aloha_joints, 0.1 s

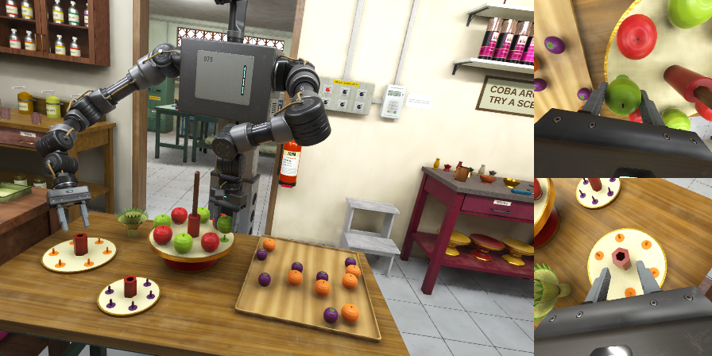R joints 26 49 -50 84 -43 -3 -145, 502 -296 87, 32 56 -77, 86 -50 0, 46. L joints 74 19 -115 114 -68 -26 -8, 363 143 136, 0 0 -100, -20 -98 0, 54. Torso joints 876. Base. Camera 1208 440 578, -94 -20 -29, -25 96 13
[1.285, 0.329, -2.004, 1.985, -1.187, -0.460, -0.142, 0.49, 0.456, 0.852, -0.869, 1.462, -0.744, -0.049, -2.525, 0.42, 0.876, 0.000, 0.000, 0.000]

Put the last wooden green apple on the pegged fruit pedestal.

[1.242, 0.329, -2.014, 1.926, -1.151, -0.483, -0.204, 0.40, 0.471, 0.783, -0.896, 1.378, -0.721, -0.053, -2.566, 0.42, 0.876, 0.000, 0.000, 0.000]
